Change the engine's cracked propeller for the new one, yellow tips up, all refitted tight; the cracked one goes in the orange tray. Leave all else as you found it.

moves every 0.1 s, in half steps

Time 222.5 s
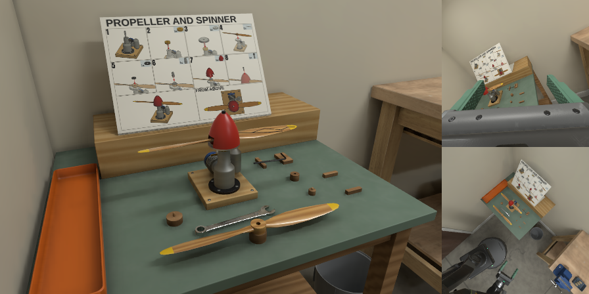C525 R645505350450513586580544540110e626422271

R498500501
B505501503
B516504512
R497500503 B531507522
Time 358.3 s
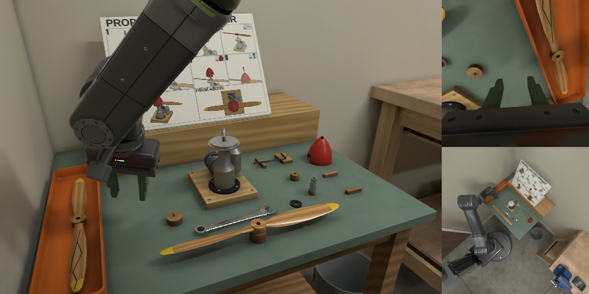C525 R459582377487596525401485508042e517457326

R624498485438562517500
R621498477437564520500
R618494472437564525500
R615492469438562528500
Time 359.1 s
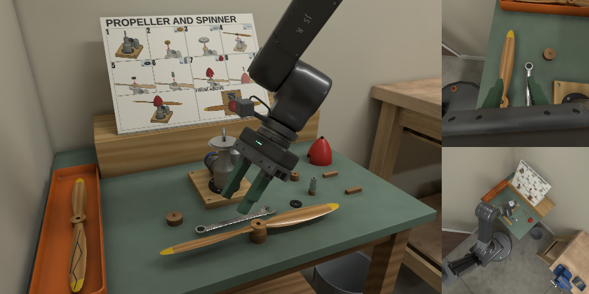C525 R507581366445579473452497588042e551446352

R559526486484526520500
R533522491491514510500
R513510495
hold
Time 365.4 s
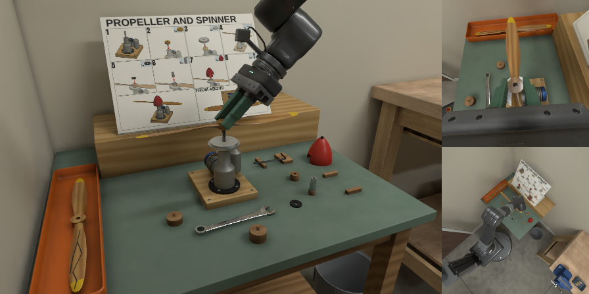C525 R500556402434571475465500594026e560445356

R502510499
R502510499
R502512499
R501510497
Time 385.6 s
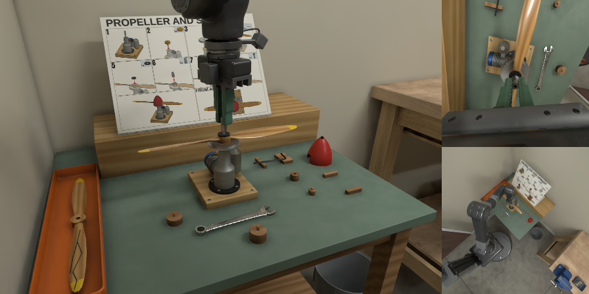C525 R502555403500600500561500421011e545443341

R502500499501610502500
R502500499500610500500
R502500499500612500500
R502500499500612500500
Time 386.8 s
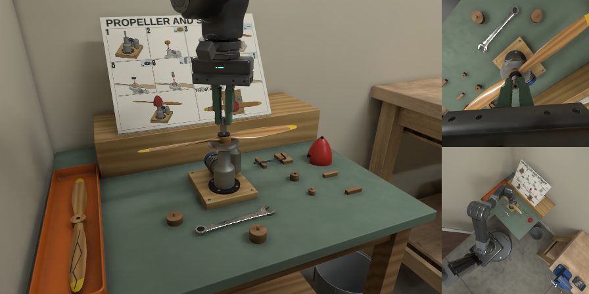C525 R501556402500600500406500534011e545443341

R502500499500612500500
R502500499502610499500
R502500499502610499500
R502500499500612500500
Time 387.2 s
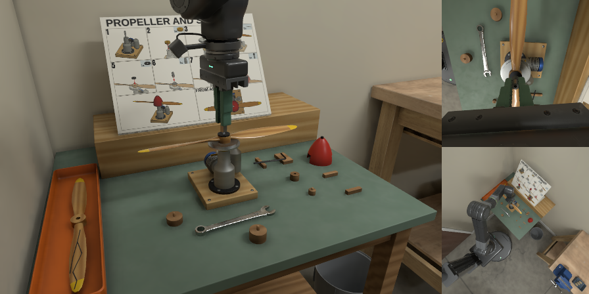C525 R501556403500600500462500592011e544443341

R503500501501612502500
R503500501501610502500
R503500501500602500514
R502500499500566500510
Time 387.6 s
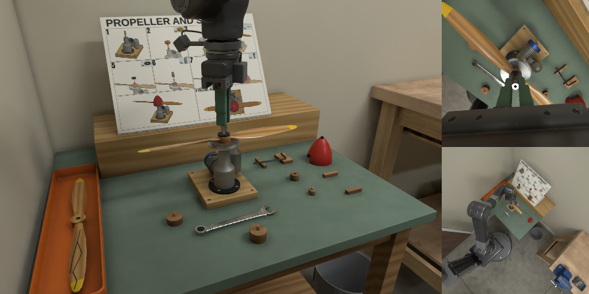C525 R501556403500600499540500592011e544443341

hold
hold
hold
hold
hold
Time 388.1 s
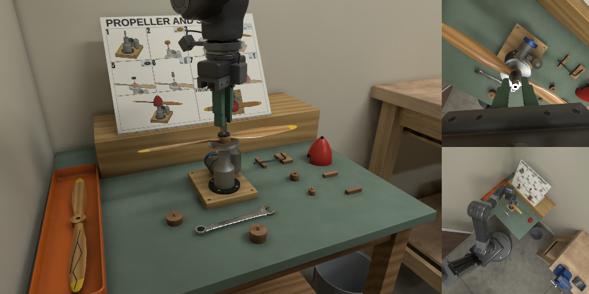C525 R501556403500600500549500587021e544443341

R502498499502454499500
R502498499502408499500
R503498497500390500500
R504498498500388500500
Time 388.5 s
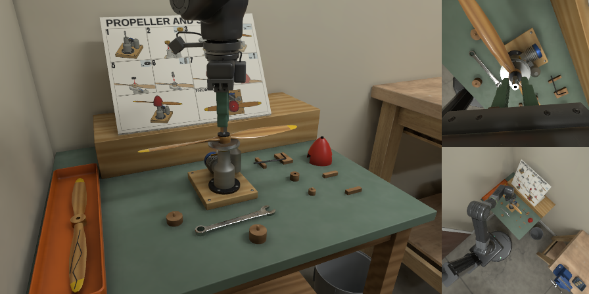C525 R501556403500600500498500600021e544443341

R504498498500388500500
R504498498500388500500
R502498499500388500500
R502498499500388500500
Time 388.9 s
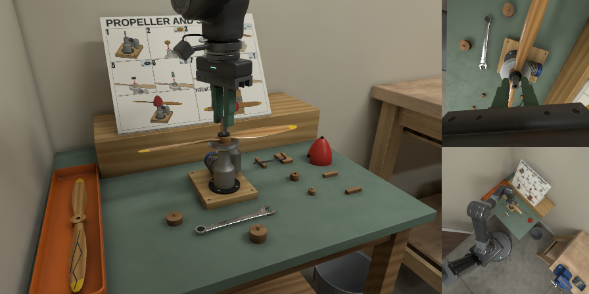C525 R501556403500600500424500566021e545443341

R502500499500388500500
R504500498500388500500
R504498498499390498500
R502498499499390498500
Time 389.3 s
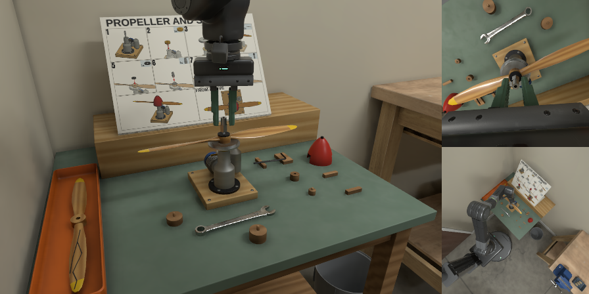C525 R502556403500600500401500489021e545443341

R502498499500388500500
R502498499500388500500
R504498498500388500500
R502498499500388500500
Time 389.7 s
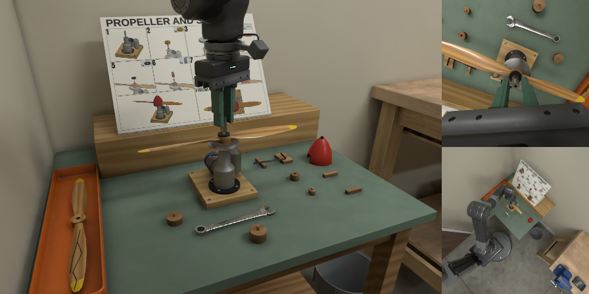C525 R501556403500600500442500419021e544443341

R502498499500388500500
R502498499500388500500
R502498499500388500500
R502498499500388500500
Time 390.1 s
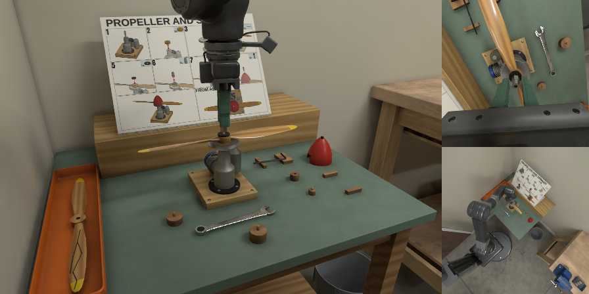C525 R501556403500600500511500401021e544443341

R502500499500388500500
R502500499500388500500
R502498499500388500500
R503498497500388500500
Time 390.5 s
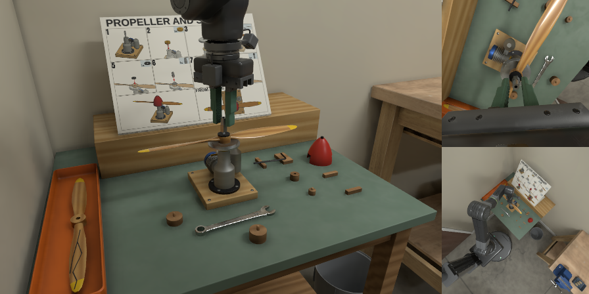C525 R501556403500600500587499450021e544443341

R503498497501388502500
R502498499501388502500
R502498499500390500500
R502498499500396500500
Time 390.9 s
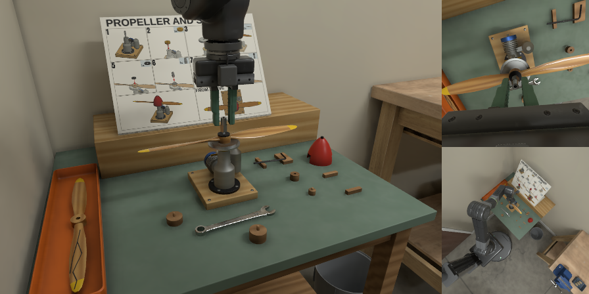C525 R501556403500600500595500530021e544443341

R502498499500434500500
R502498499500476500500
hold
R504498498500500500479
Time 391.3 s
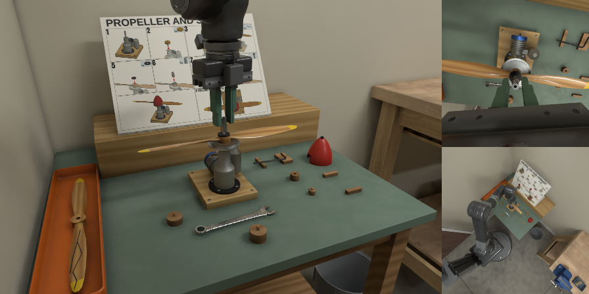C525 R501556403500600500582500557021e544443341

R504498498
hold
hold
hold
hold
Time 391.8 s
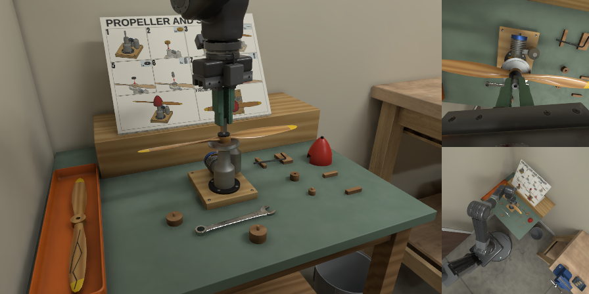C525 R501556403500600500582500557011e544443341

R502498499501508502500
R502500499501546502500
R502500499500588500500
R502500499500608500500
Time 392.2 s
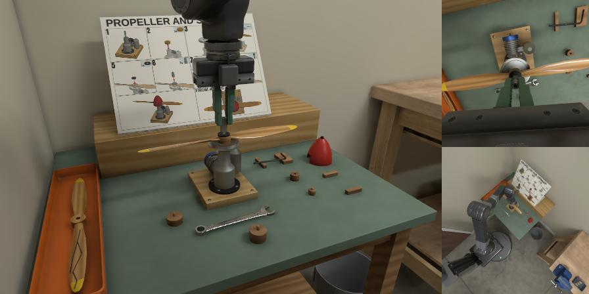C525 R501556403500600500599500516011e544443341

R502500499500612500500
R502500499500612500500
R502500499500612500500
R502500499500612500500
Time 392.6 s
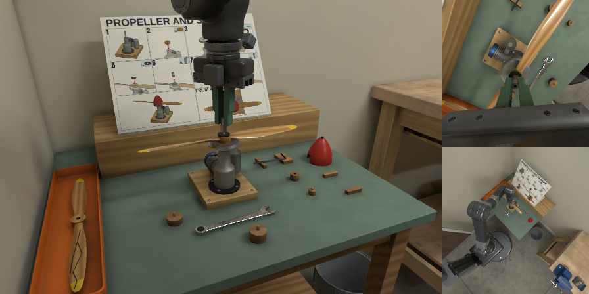C525 R501556403500600500584500446011e544443341

R502500499500612500500
R502500499500612500500
R502500499500612500500
R502500499500612500500
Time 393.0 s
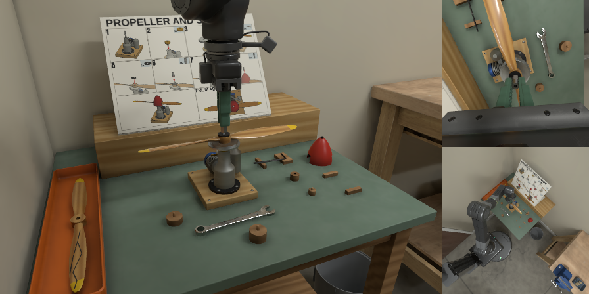C525 R501556403500600500507500400011e544443341

R502500499500612500500
R502500499500612500500
R502500499500612500500
R502500499500610500500
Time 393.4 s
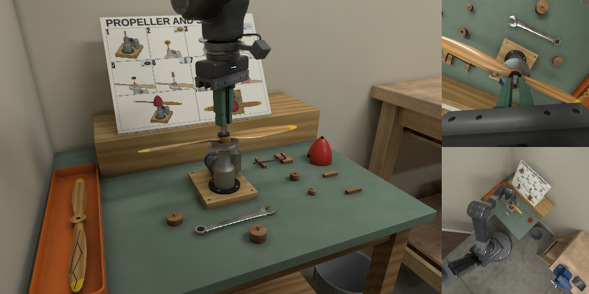C525 R501556403500600500438500421011e544443341

R502500499500610500500
R502500499500612500500
R502500499500612500500
R502500499500612500500
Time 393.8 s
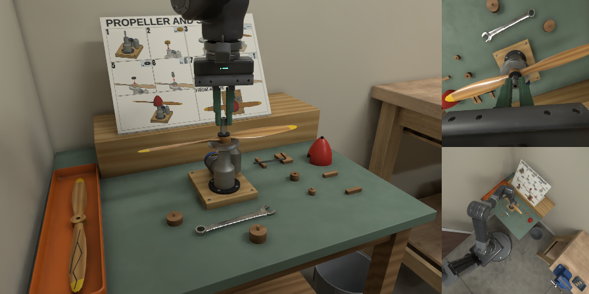C525 R501556403500600500400500502011e544443341

R502500499500612500500
R502500499500612500500
R502500499500612500500
R502500499500612500500
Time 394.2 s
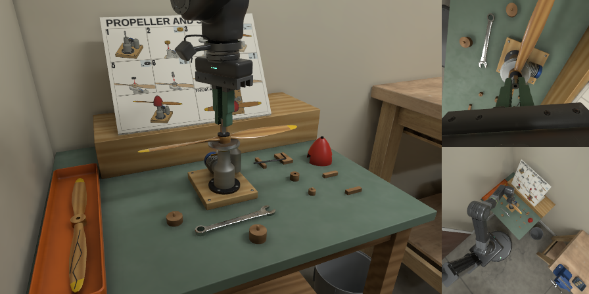C525 R501556403500600500435500576011e544443341

R502500499500612500500
R502500499500612500500
R502500499500612500500
R502500499500612500500
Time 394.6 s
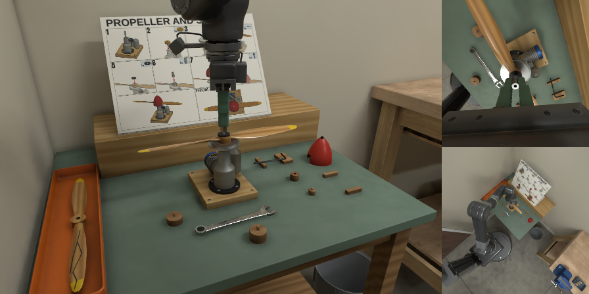C525 R501556403500600500512500599011e544443341

R502500499502604499515
R502500499502566499510
hold
hold
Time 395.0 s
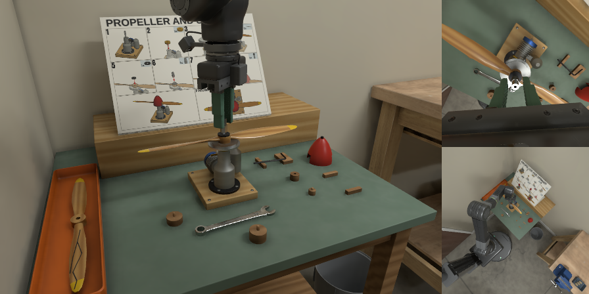C525 R501556403500600500550500587026e544443341

hold
R504496498
hold
hold
hold
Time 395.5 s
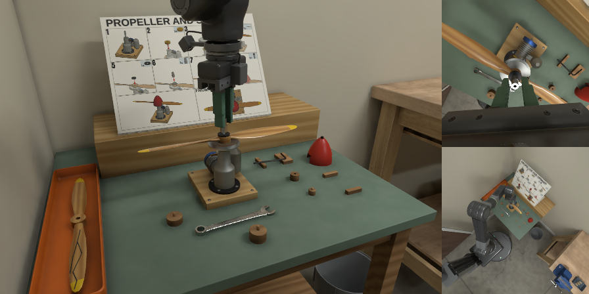C525 R501556403501600500549499587021e544443341

R502498499500454500500
R502498499500408500500
R502498499500390500500
R502500499498388501500
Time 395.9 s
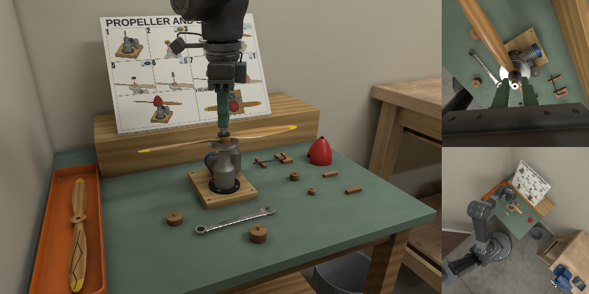C525 R501556403501600500508500600021e544443341

R502500499498388501500
R504498498500388500500
R503498497500388500500
R501498497500388500500
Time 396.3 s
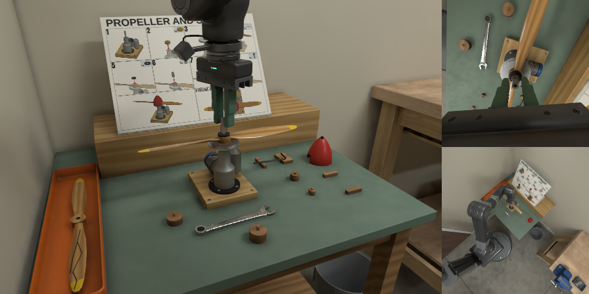C525 R502556403500600500432500573021e544443341

R502498499500388500500
R502498499500388500500
R502498499500390500500
R502498499500390500500
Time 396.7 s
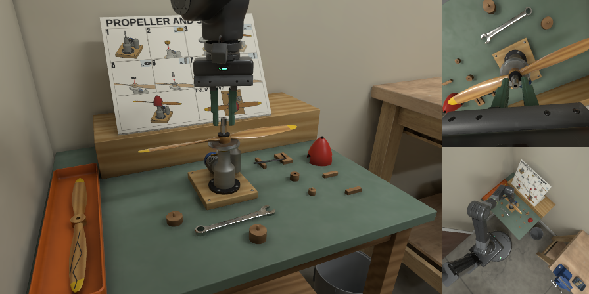C525 R501556403500600500400500499021e544443341

R502498499500388500500
R504498498500388500500
R504498498500388500500
R502498499500388500500
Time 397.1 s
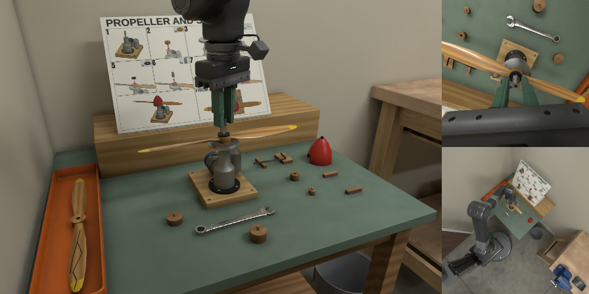C525 R501556403500600500433500425021e545443341

R501500497500388500500
R501500497500388500500
R502498499500388500500
R502498499500388500500
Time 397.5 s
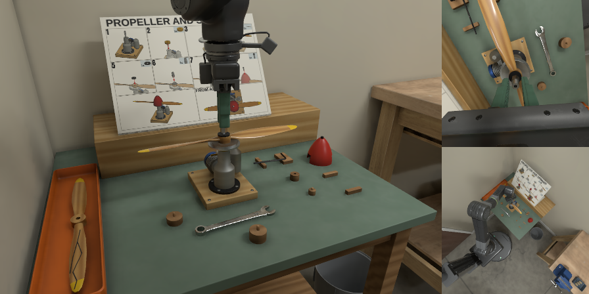C525 R501556403500600500511500401021e544443341

R504498498500388500500
R504498498500388500500
R502498499501388502500
R502498499501388502500
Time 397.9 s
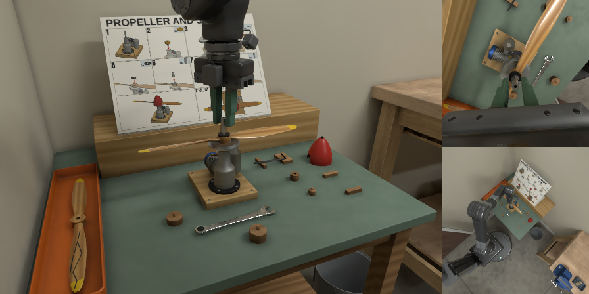C525 R501556403500600500587500450021e544443341

R502498499502390499500
R502498499502390499500
R501500497500388500500
R504498498500396500500
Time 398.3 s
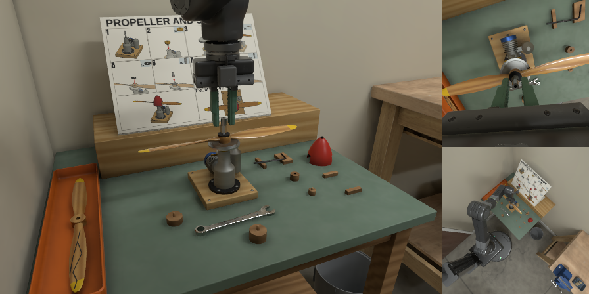C525 R501556403500600500598500520021e544443341

R504498498500434500500
hold
R502498499500496500500
R502498499500500500479
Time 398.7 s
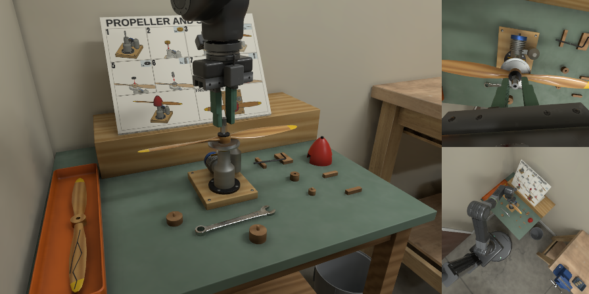C525 R501556403500600500583500556021e544443341

hold
hold
hold
hold
hold
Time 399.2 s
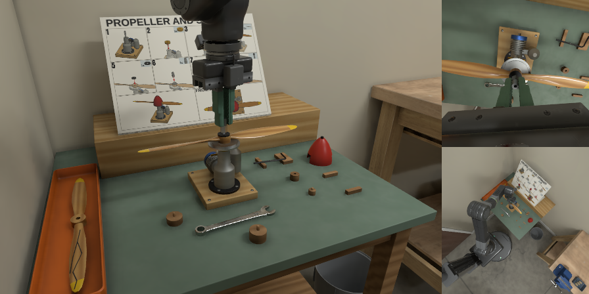C525 R501556403500600500583500556011e544443341

R502498499500508500500
R502498499500546500500
R502498499501588502500
R502498499501608502500
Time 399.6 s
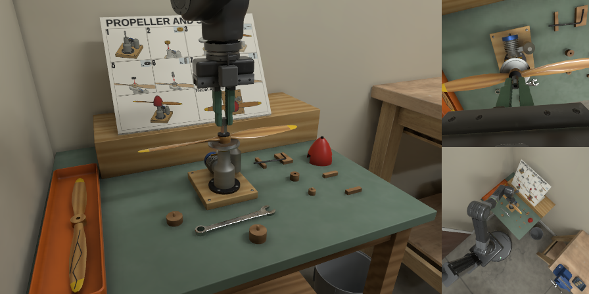C525 R501556403500600500599500516011e544443341

R502500499500610500500
R502500499500612500500
R502500499500612500500
R502498499500612500500
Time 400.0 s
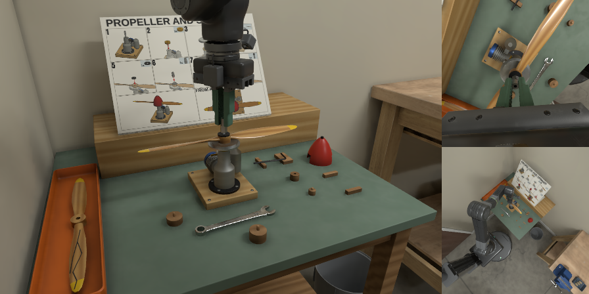C525 R501556403500600500578500438011e544443341

R502498499501612502500
R502498499501612502500
R502498499500612500500
R502498499500612500500
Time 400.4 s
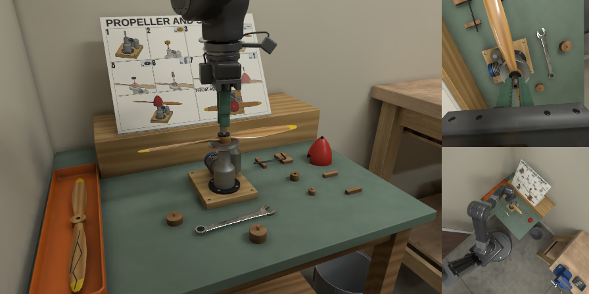C525 R501556403500600500506500400011e544443341

R502498499500610500500
R502498499500610500500
R502498499501612502500
R502498499501612502500
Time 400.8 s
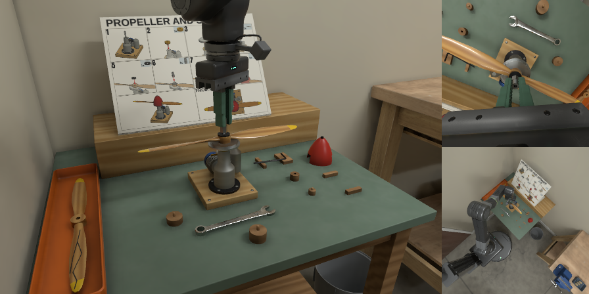C525 R501556403500600500431500428011e544443341

R502500499500612500500
R502500499500612500500
R502500499500612500500
R502498499500612500500
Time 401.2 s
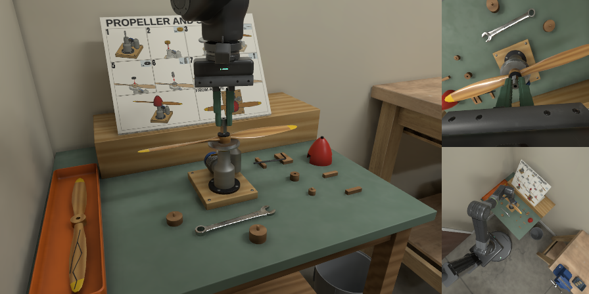C525 R501556403500600500400500503011e544443341

R502498499501612502500
R502498499500612500500
R502498499500612500500
R502498499500612500500
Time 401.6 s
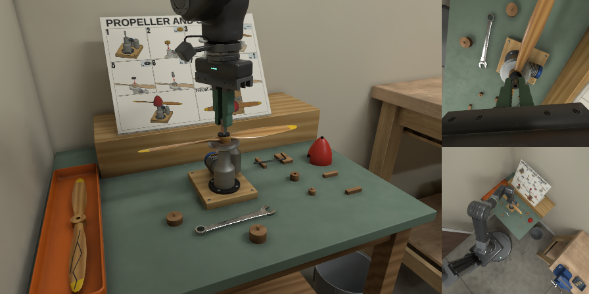C525 R501556403500600500435501576011e544443341

R502498499501612502500
R502498499503612501500
R502498499502612499500
R502498499500612500500
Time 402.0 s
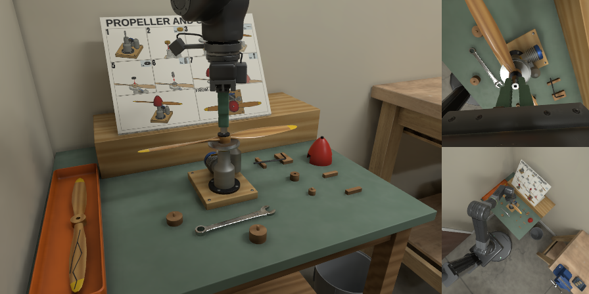C525 R501556403500600500512500599011e544443341

R502498499500604500514
R502498499500564500510
R502498499500524500500
hold
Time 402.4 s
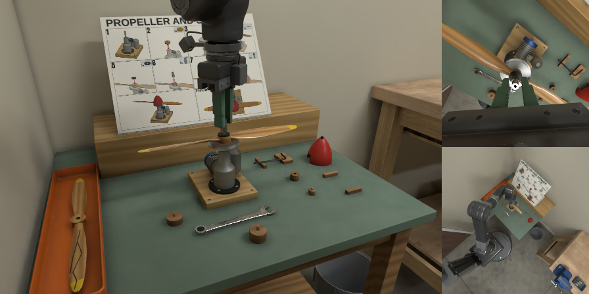C525 R501556403500600500550500587021e544443341

hold
hold
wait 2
R504500498500454500500
R504500498500406500500
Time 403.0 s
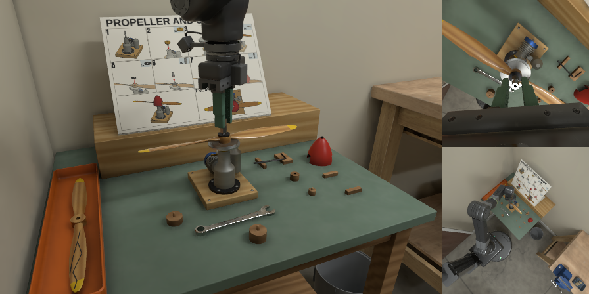C525 R501557403500600500538500592021e544443341

R502498499501388502500
R502498499501388502500
R502498499500390500500
R502498499500388500500
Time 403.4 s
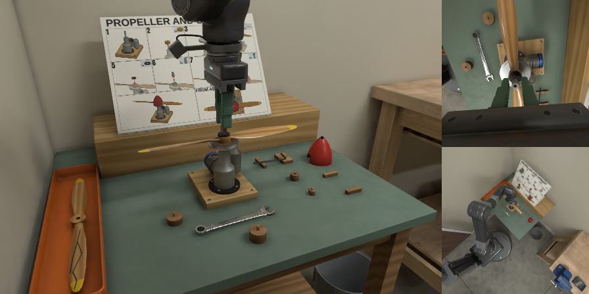C525 R501557403500600500458500591021e544443341

R502498499500388500500
R504498498500388500500
R504498498500388500500
R502498499500388500500
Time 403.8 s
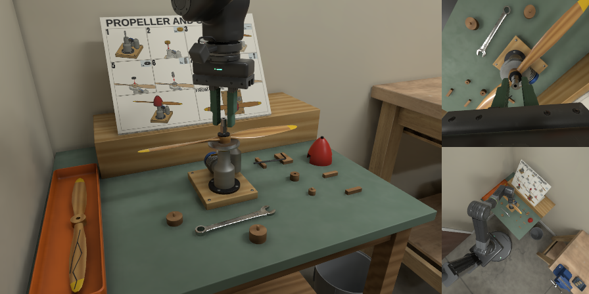C525 R501557403500600500404500529021e544443341

R502498499500388500500
R501498497500388500500
R503498497500388500500
R502500499500388500500
